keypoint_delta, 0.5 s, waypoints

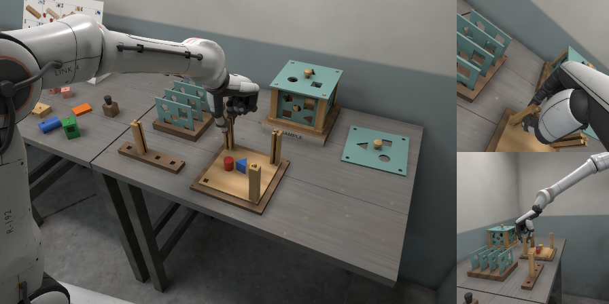R -20 597 787, 1 100 0, 49 -1 87, 4, tips 22 48 175, 22 84 177, 9 62 97, -13 57 87, -27 51 84. Base. Camera 711, -2 67 75, 100 3 0

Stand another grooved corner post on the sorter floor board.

R501505500501499504497499496t504532487i506469486m500500500r500500499l501500501 B500500500
